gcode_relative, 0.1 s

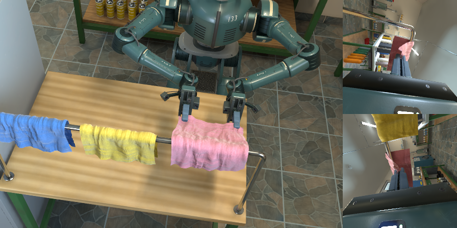R 658 -88 1130, 98 0 17, 17 0 -98, 2. L 655 90 1123, 99 -1 16, -16 0 99, 2. Base. Camera 1479 -118 2210, -61 -1 -79, -11 99 7

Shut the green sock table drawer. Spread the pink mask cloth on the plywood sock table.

T1 G91 G1 X-8.5 Y-0.2 Z5.3 A0.0 B1.6 C0.0 S5.4
T2 G91 G1 X-8.3 Y-0.1 Z5.1 A0.0 B2.1 C0.2 S1.4
